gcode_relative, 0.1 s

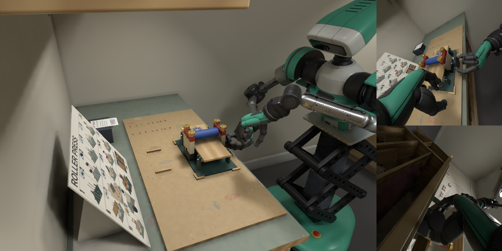R 571 -20 852, 100 -1 2, 1 100 0, 50, tips 15 11 124, 24 76 125, 6 77 125, -10 43 56, -22 42 51. L 581 135 945, 0 0 -100, -57 82 0, 30, tips 15 -24 124, 24 -69 125, 6 -70 125, -10 -41 66, -21 -39 59. Base. Camera 1056 765 1415, -32 -82 -47, -93 36 1

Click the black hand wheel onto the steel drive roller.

T1 G91 G1 X1.5 Y0.2 Z0.0 A0.0 B0.0 C0.0 S35.5
T2 G91 G1 X0.0 Y0.0 Z0.0 A0.0 B0.0 C0.0 S29.7
